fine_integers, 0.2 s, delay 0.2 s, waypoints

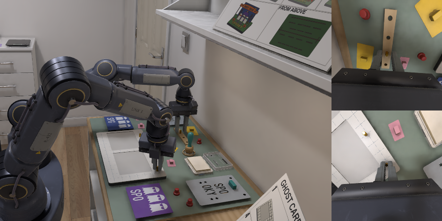R 481 -147 45, 13 22 -97, 86 -51 0, 6. L 661 114 37, 0 1 -100, -100 1 0, 24. Base. Camera 185 -1009 626, 31 87 -39, 95 -31 7
48052,-14701,4455,-25953,-14855,-3364,648,66149,11367,3713,-22090,22304,74,2379,0,0,0

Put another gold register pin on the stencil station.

48020,-14719,4179,-26046,-14789,-3355,386,66116,11368,3598,-22236,22260,-6,2379,25,83,8
